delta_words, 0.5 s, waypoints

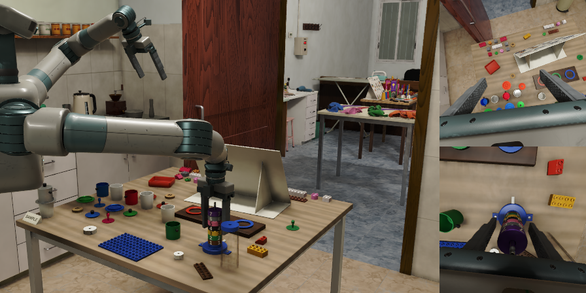R -12 629 1484, 0 100 0, 75 0 -66, 78. L -275 149 1913, 33 87 37, 75 0 -66, 128. Base. Camera 710, 0 23 97, 100 -1 0

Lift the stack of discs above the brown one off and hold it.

R left 1 down 22 tipaway 0 L right 0 B500500500
